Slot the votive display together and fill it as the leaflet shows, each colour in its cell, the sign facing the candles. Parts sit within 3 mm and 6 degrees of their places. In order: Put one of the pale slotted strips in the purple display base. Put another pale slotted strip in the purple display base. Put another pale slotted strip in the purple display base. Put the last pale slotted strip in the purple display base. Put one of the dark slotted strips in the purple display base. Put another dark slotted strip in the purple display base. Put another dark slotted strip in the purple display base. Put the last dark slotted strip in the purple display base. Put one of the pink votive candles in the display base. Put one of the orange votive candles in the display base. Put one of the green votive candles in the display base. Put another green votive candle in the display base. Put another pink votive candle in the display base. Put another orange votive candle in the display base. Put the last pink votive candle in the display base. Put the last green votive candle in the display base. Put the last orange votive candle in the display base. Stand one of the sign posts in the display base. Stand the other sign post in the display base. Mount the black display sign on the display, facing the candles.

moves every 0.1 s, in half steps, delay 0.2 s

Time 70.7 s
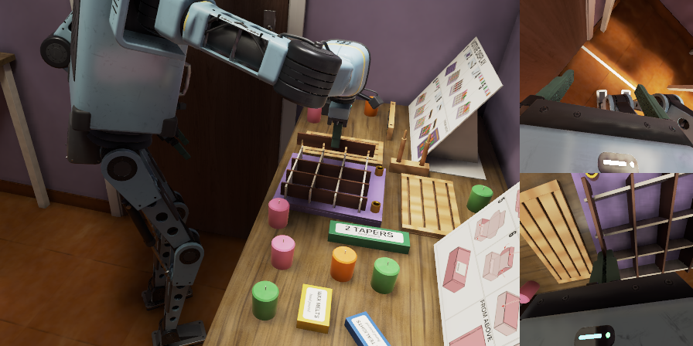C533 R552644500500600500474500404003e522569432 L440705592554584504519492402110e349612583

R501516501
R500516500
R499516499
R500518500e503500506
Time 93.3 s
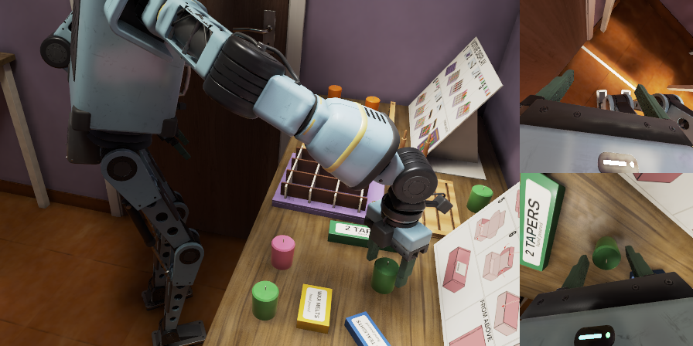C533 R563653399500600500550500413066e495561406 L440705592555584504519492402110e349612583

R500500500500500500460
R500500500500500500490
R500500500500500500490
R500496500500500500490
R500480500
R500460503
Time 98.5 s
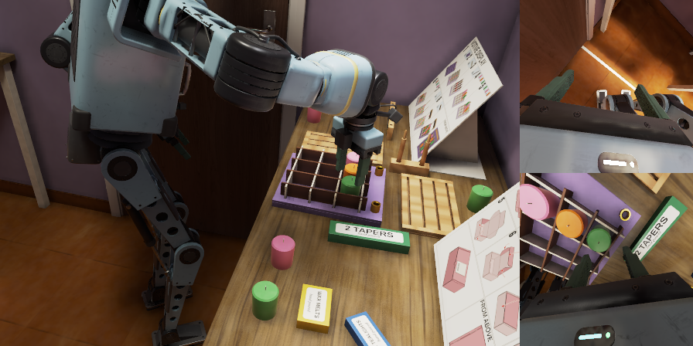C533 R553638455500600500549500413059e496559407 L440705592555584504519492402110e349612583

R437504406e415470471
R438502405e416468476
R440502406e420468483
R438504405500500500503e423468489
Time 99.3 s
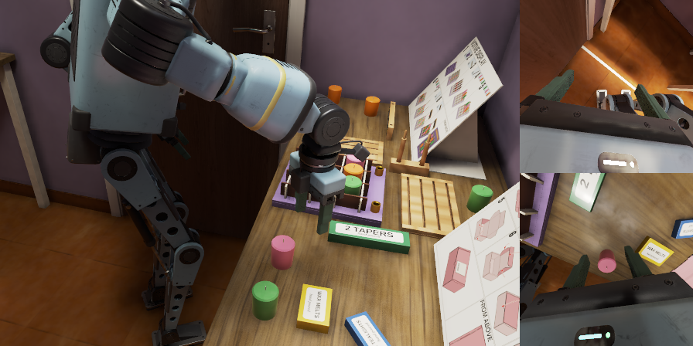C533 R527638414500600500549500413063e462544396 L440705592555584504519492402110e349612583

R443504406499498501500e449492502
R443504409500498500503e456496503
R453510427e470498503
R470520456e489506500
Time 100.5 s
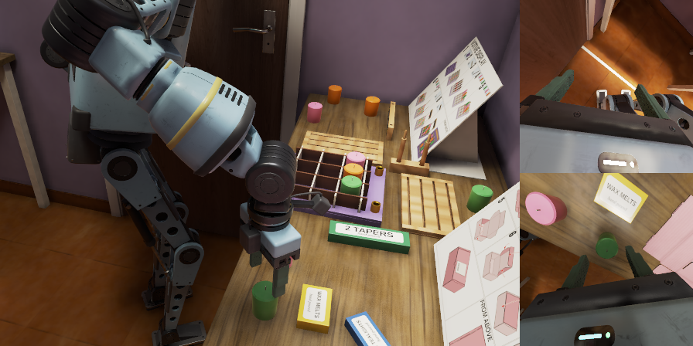C533 R507643382500600500550500414066e447541396 L440705592555584504519492402110e349612583

R500538500
R500532500
R500524500
R499512499
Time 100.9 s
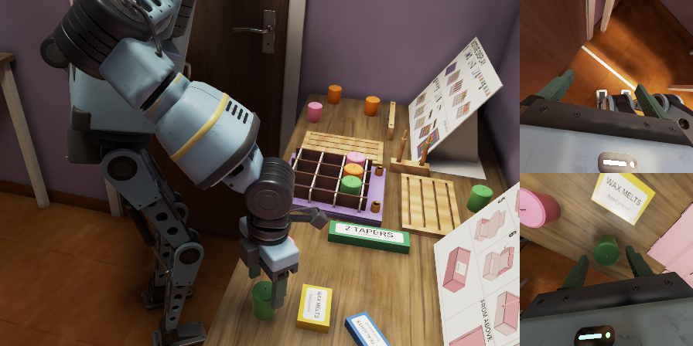C533 R507651382500600500550500414066e451544396 L440705592554584504519492402110e349612583

R500504500
hold
R500500500500500500460
R500500500500500500460
R500500500500500500460
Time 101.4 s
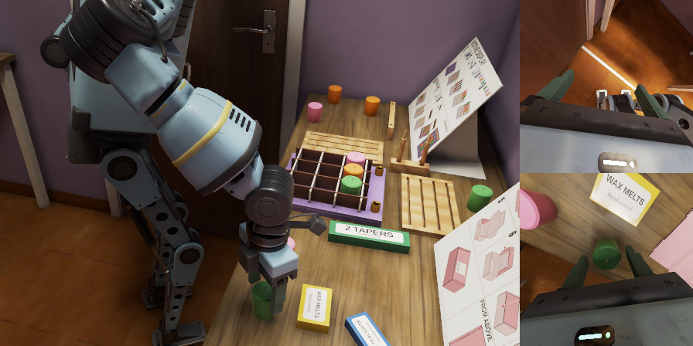C533 R507652382500600500550500414066e452544395 L440705592555584504519492402110e349612583

R500500500500500500460
R500500500500500500490
R500500500500500500490
R500498500500500500490
R500480500e485498502
R501458501
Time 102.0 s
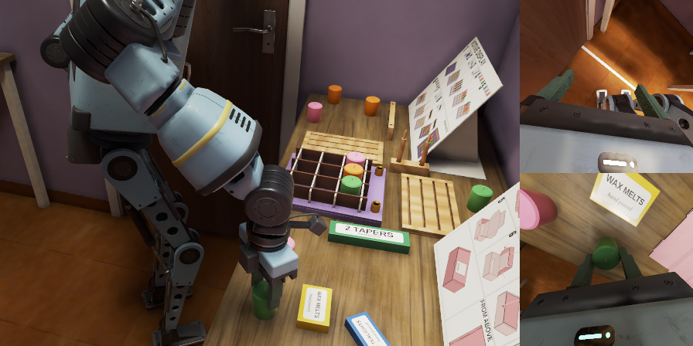C533 R507652382500600500550500414045e452544395 L440705592554584504519492402110e349612583

R505436513
R510424531
R521432557e482474505
R533448579e497486503
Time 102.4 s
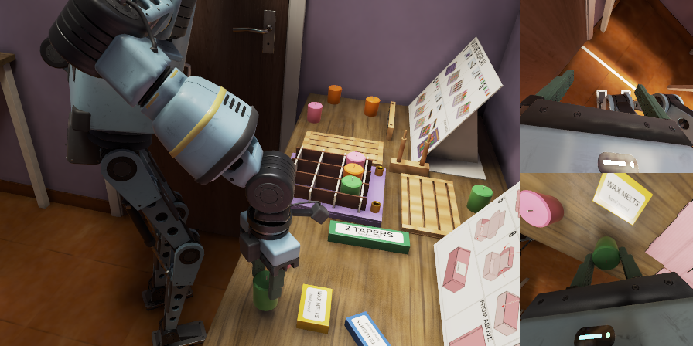C533 R507644383500600500550500413045e447541396 L440705592555584504519492402110e349612583

R539460591e513492501
R538468595e523496499
R538472598e531502496
R539480599e542510496
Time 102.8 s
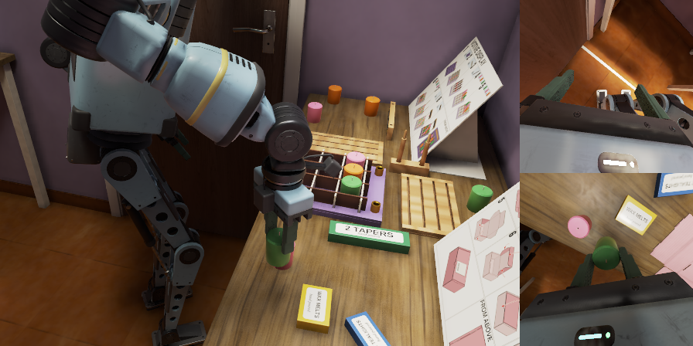C533 R514631401500600499550500413045e448537397 L440705592554584504519492402110e349612583

R541488600e554518495
R541496600
R542498599
R541500600
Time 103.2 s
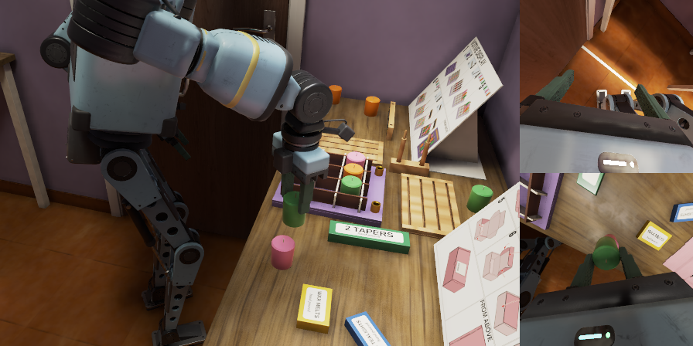C533 R521628419500600500550500413045e455539396 L440705592554584504519492402110e349612583

R541500600
R539500599500502500500
R539500599
R541500600
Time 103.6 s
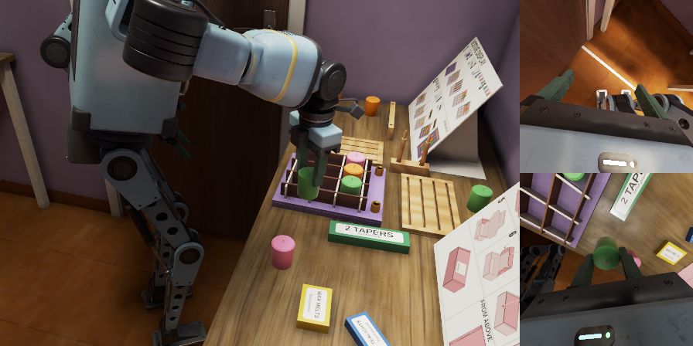C533 R530628441500600500550500413045e472546397 L440705592554584504519492402110e349612583

R542500599
R542500599
R542500599
R539500599e584534559
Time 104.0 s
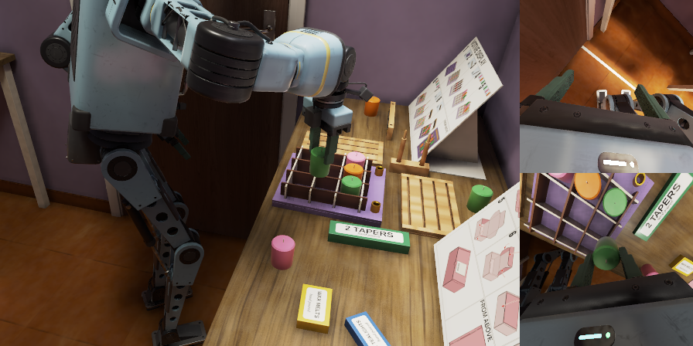C533 R539628465500600500549500413045e496558406 L440705592554584504519492402110e349612583

R538500595e579530565
R536500588e569526564
R525510564
R516516536
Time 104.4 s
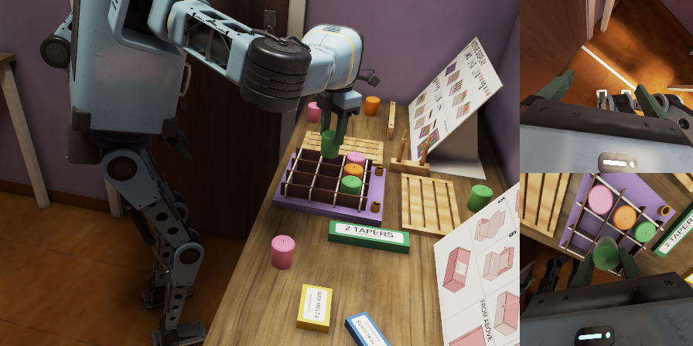C533 R547628484500600500549500413045e509564416 L440705592554584504519492402110e349612583

R506512514
hold
hold
hold
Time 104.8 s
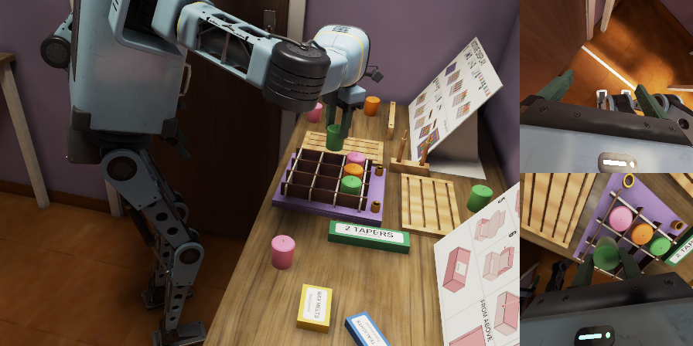C533 R550630494500600500549500413045e516567424 L440705592555584504519492402110e349612583

hold
R500510500
R501518501
R500520503
R499518501
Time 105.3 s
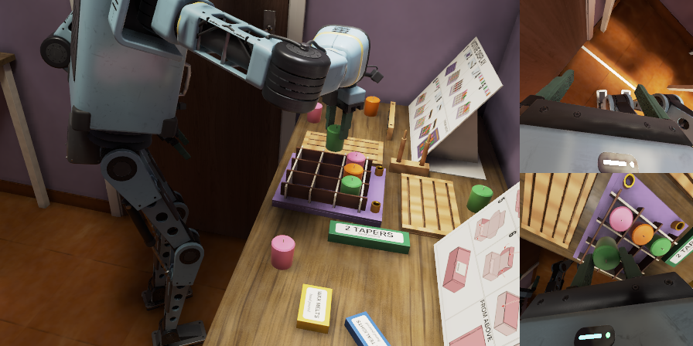C533 R550631494500600500549500413045e516567424 L440705592555584504519492402110e349612583

R500524500
R500532500
R500536500
R500534500501502499500
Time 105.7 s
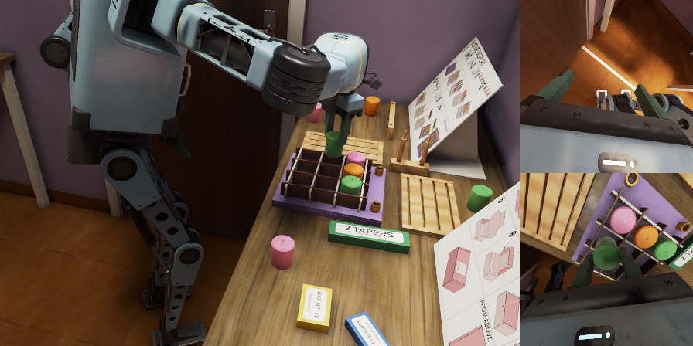C533 R550636494500600500549500413045e516569425 L440705592555584504519492402110e349612583

R500532500
R500530500
R500528500
R500524500
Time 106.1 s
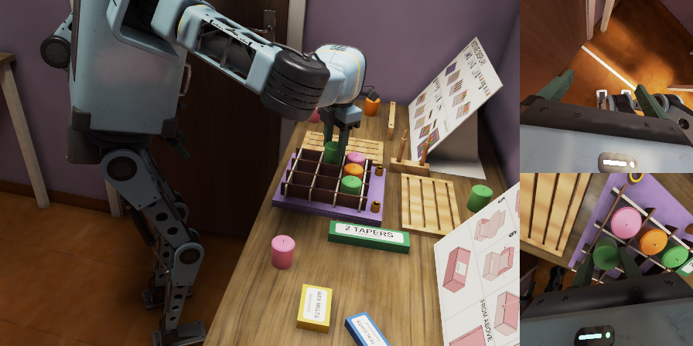C533 R550644494500600501548500413045e516572426 L440705592555584504519492402110e349612583

R500514500
hold
hold
R499504499499500501513
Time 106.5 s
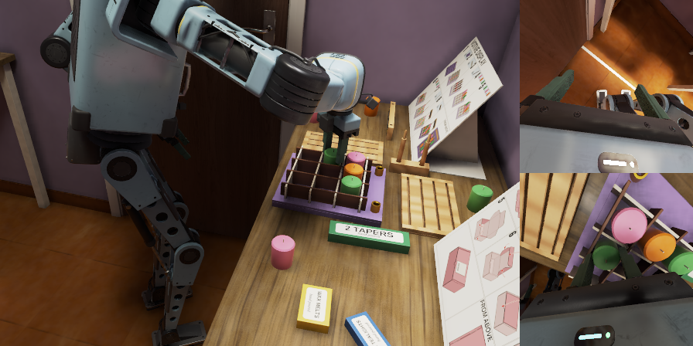C533 R550648494501600501549500413045e516573426 L440705592555584504519492402110e349612583

hold
hold
hold
R500488500
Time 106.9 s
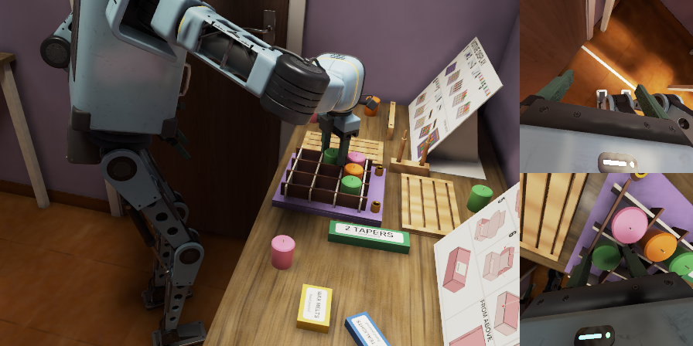C533 R550649494500600500549500413058e516574426 L440705592554584504519492402110e349612583

R500470500
R495454490
R488444472
R477454449
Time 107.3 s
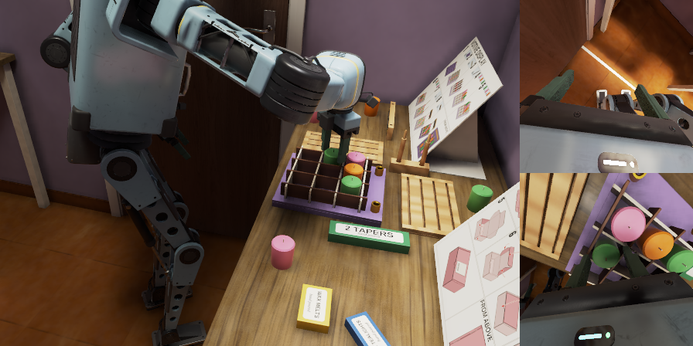C533 R550644494500600500549500413058e516572425 L440705592555584504519492402110e349612583

R466478422
R457498405501498501503
R455504401
R457504400
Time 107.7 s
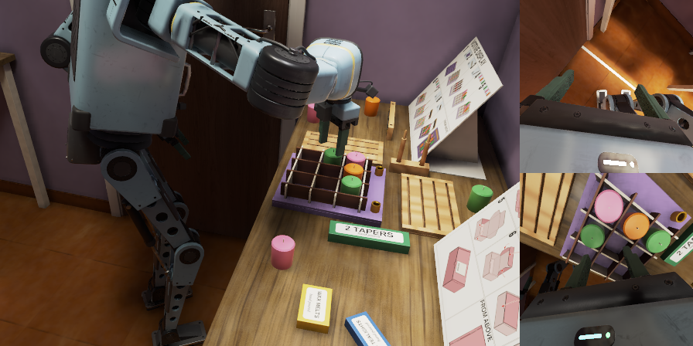C533 R546637483500600500549500413058e509566416 L440705592555584504519492402110e349612583

R458504401
R457504403
R457502403
R455502401499500499503
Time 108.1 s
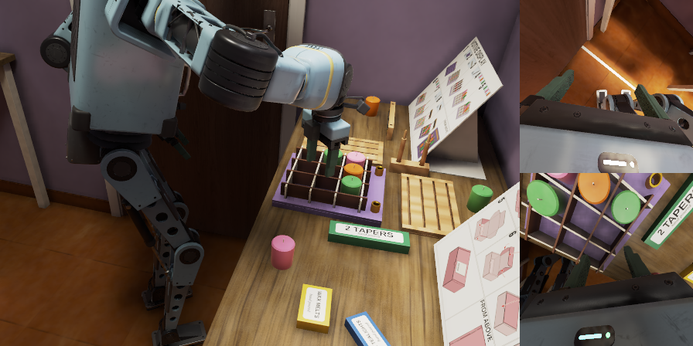C533 R537638462500600501549501413061e491557404 L440705592555584504519492402110e349612583

R455504401e420456480
R458504401499500501500
R459502402
R458504404500498500500
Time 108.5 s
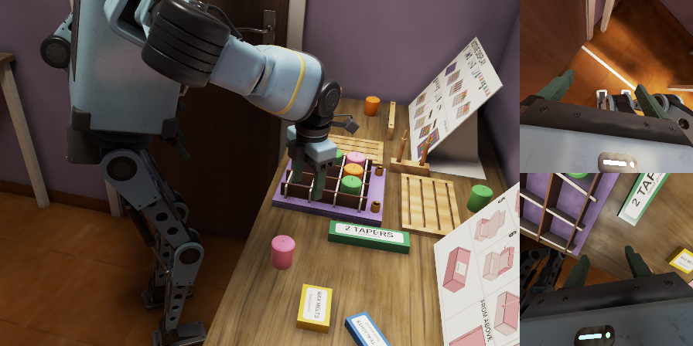C533 R527638440500600500550500413064e474546398 L440705592555584504519492402110e349612583

R461502407
R466508425
R480520454
R491522478e499508499
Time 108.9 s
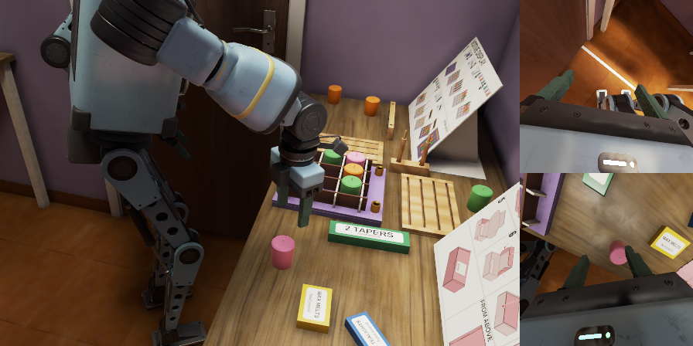C533 R518639417500600500550500414064e458536397 L440705592555584504519492402110e349612583

R498512493499500501500
hold
R500500500
hold
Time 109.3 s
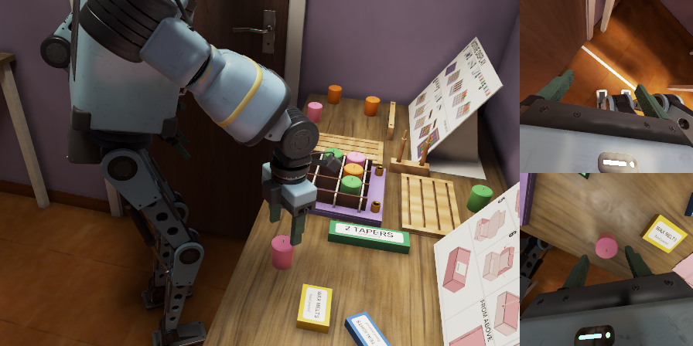C533 R516642413500600500550500414064e458537397 L440705592555584504519492402110e349612583

R500508500
R499520501
R497532500
R499538499
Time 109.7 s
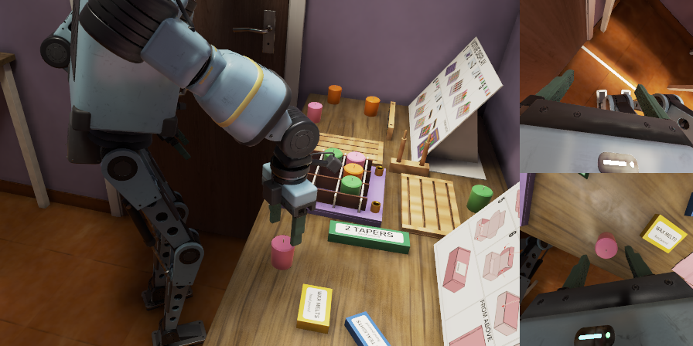C533 R516643413500600500550500414064e460538397 L440705592555584504519492402110e349612583

R500538500
R500530500
R500518500
R499508499
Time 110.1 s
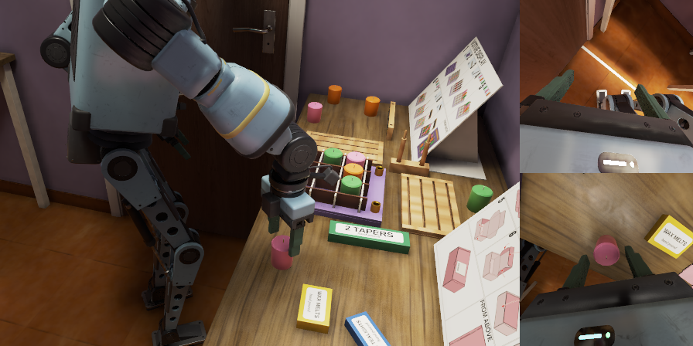C533 R515650413500600500550500414064e463540397 L440705592554584504519492402110e349612583

hold
hold
R501500501501500499460
R500500500501500499460
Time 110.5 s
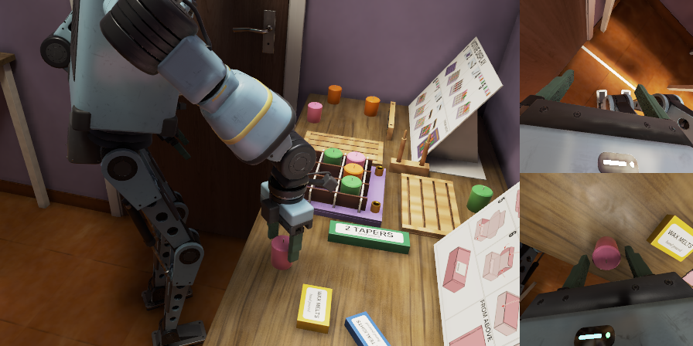C533 R515653413500600500550500414064e465541397 L440705592555584504519492402110e349612583

R500500500500500500460
R500500500500500500490
R500496500500500500490
R500480500500500500490
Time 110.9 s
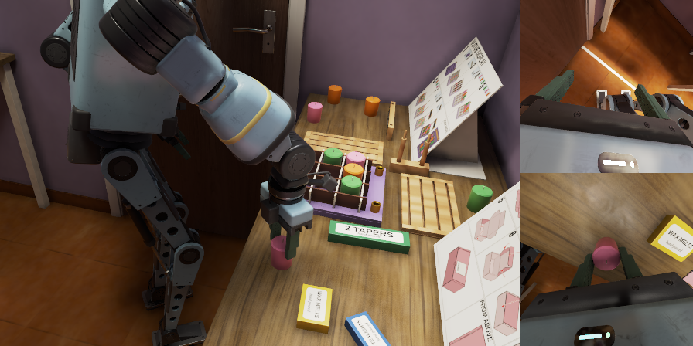C533 R515653413500600500550500414045e465541397 L440705592555584504519492402110e349612583

R501460501
R506440514e469484501
R514430532e472488501
R526446560e503502500
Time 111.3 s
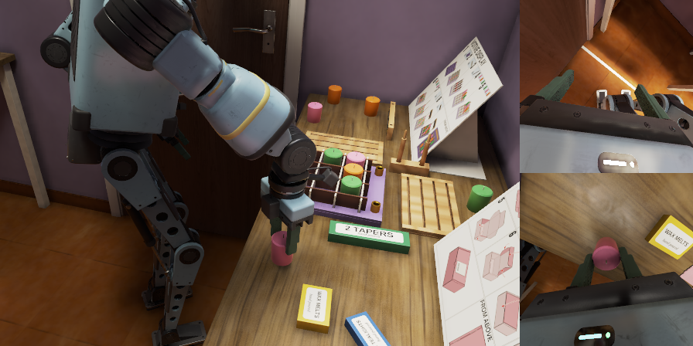C533 R516647413500600500550500414045e460538397 L440705592555584504519492402110e349612583

R538468582e535518500
R546482594e557532501
R546486594e564538505
R546482594500502500500
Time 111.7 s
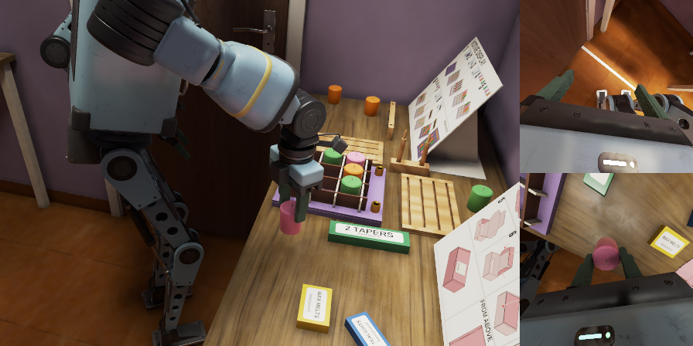C533 R522637427500600500550500414045e465541397 L440705592554584504519492402110e349612583

R545484596
R545482596
R543484595
R546484594
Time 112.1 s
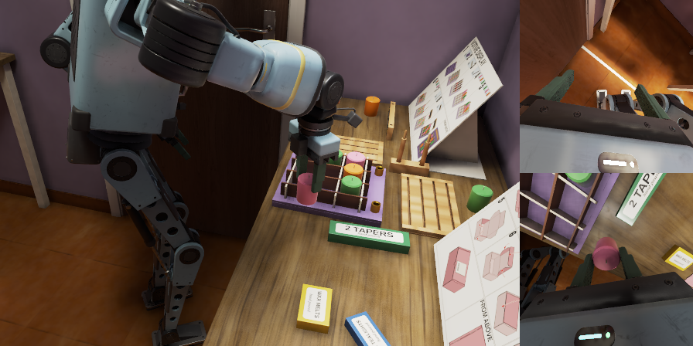C533 R530634445500600500549500413045e477547398 L440705592555584504519492402110e349612583

R546484594
R542484590
R538486582500502500500
R529498560
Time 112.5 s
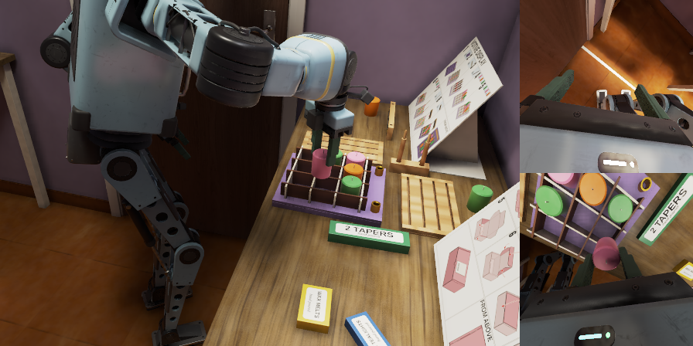C533 R540630466500600500549500413045e494558405 L440705592554584504519492402110e349612583

R517512535
R508510515
R502504504
hold
